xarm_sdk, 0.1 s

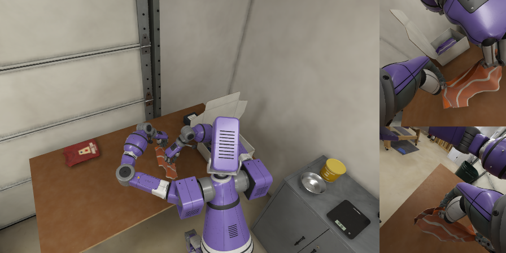R 358 177 257, 0 0 -100, -20 98 0, 0, tips 16 43 122, 22 58 125, 4 57 124, -13 53 122. L 497 206 257, 0 0 -100, -19 98 0, 0, tips 16 -49 121, 19 -58 125, 4 -51 123, -13 -51 121. Base. Camera -436 423 1390, 66 -28 -70, -32 -95 8
right.set_servo_cartesian([358.3, 177.5, 257.5, 180.0, 0.2, -168.5])
right.set_gripper_position(0)
right.move_thumb(16.2, 43.4, 121.5)
right.move_index(22.0, 57.8, 125.0)
right.move_middle(3.7, 56.5, 124.3)
right.move_ring(-12.7, 53.3, 122.0)
left.set_servo_cartesian([496.5, 206.1, 257.0, 179.9, -0.2, -168.8])
left.set_gripper_position(0)
left.move_thumb(16.3, -48.5, 120.8)
left.move_index(19.0, -58.1, 125.2)
left.move_middle(4.4, -50.8, 122.6)
left.move_ring(-12.9, -51.1, 121.5)
base.move(0.0, 0.0, 0.0)

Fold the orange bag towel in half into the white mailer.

right.move_thumb(17.3, 57.5, 115.4)
right.move_index(20.6, 45.1, 120.1)
right.move_middle(4.1, 52.0, 122.2)
right.move_ring(-12.7, 53.1, 122.0)
left.set_servo_cartesian([496.7, 206.2, 257.3, 179.9, -0.2, -168.8])
left.move_thumb(19.8, -76.3, 103.7)
left.move_index(19.9, -35.0, 114.8)
left.move_middle(5.1, -45.5, 119.7)
left.move_ring(-12.9, -51.5, 121.5)
base.move(-5.2, -28.8, 0.0)
